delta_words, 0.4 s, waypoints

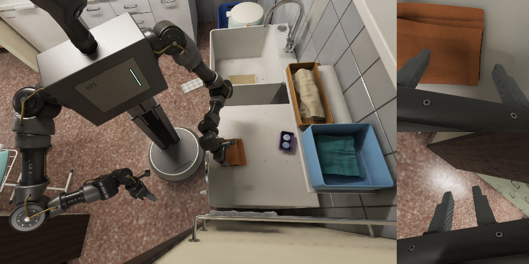R -347 947 65, 42 83 -37, 63 -56 -54, 28. L 41 965 273, 41 91 -8, -11 -4 -99, 90. Base. Camera 1042, -11 91 40, 99 12 0

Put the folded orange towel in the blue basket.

R right 0 L right 25 down 7 away 36 tipaway 2 ccw 8 open 4 B500500500
